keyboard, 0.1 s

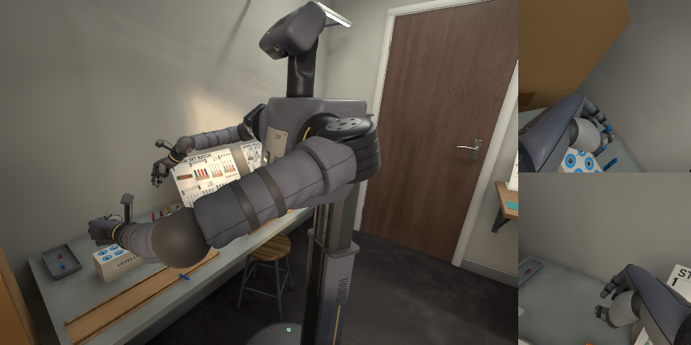R -445 380 963, -27 90 -33, -77 0 63, 5, tips 15 32 125, 15 61 125, 7 43 74, -10 40 66, -21 39 59. L -473 388 676, -33 21 92, 94 0 34, 0, tips 15 -36 124, 16 -57 126, 6 -43 72, -10 -41 63, -21 -40 57. Base. Camera 603, 0 32 95, 100 -1 0

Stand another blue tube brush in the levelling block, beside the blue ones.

L> f2 s1
